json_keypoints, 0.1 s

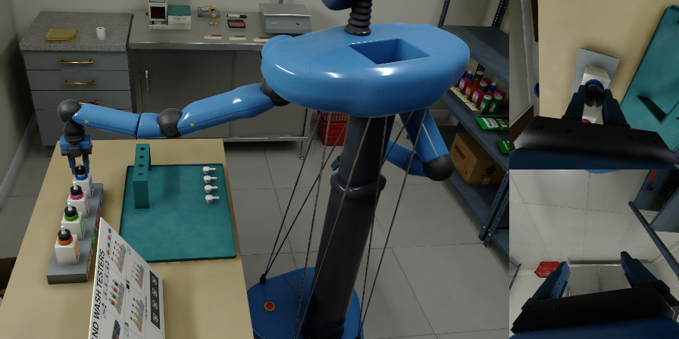R 211 -215 18, 52 0 -85, 0 100 0, 94. L 356 804 149, -1 -1 -100, -25 -97 1, 32. Base. Camera -1100 924 1160, 71 -39 -58, -43 -90 7
{"right": {"points": [148.4, -214.5, 120.1, 210.9, -271.9, 17.9, 211.0, -157.9, 17.6]}, "left": {"points": [357.1, 804.8, 268.7, 349.6, 778.7, 148.9, 362.5, 829.3, 148.5]}, "base": [0.0, 0.0, 0.000]}

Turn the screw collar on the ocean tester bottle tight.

{"right": {"points": [148.3, -214.7, 120.1, 210.8, -272.0, 17.8, 211.0, -158.0, 17.6]}, "left": {"points": [356.7, 805.1, 268.4, 349.6, 796.5, 148.5, 362.6, 811.7, 148.3]}}
